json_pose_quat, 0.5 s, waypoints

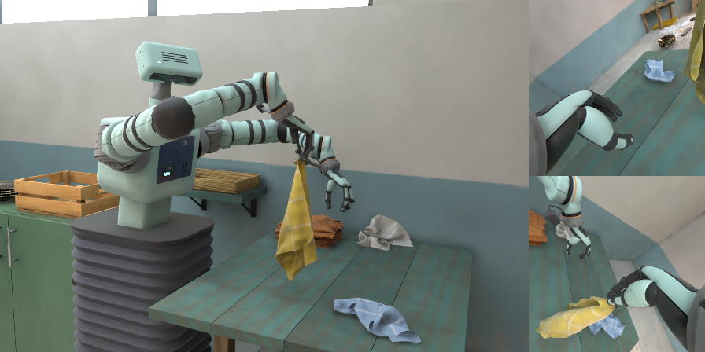R 509 -36 1166, 0 0 -100, 83 56 0, 0, tips 14 41 104, 18 47 105, 3 42 105. L 559 176 994, -6 -21 -97, -96 28 0, 34, tips 13 -16 104, 18 -63 105, 4 -63 105. Base. Camera 931 -1255 1324, -39 91 -16, 92 40 3
{"right": {"position": [0.509, -0.036, 1.166], "rotation": [0.000, 0.471, 0.882, 0.000], "gripper": 0.000, "thumb": [0.014, 0.041, 0.104], "index": [0.018, 0.047, 0.105], "middle": [0.003, 0.042, 0.105]}, "left": {"position": [0.559, 0.176, 0.994], "rotation": [0.089, 0.596, -0.795, 0.067], "gripper": 0.034, "thumb": [0.013, -0.016, 0.104], "index": [0.018, -0.063, 0.105], "middle": [0.004, -0.063, 0.105]}, "base": [0.000, 0.000, 0.000]}

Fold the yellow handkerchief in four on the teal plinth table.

{"right": {"thumb": [0.014, 0.049, 0.101], "index": [0.018, 0.043, 0.103], "middle": [0.004, 0.039, 0.103]}, "left": {"position": [0.558, 0.128, 1.001], "rotation": [0.215, 0.576, -0.773, 0.158], "gripper": 0.032, "thumb": [0.013, -0.017, 0.104], "index": [0.018, -0.061, 0.105], "middle": [0.004, -0.062, 0.106]}}
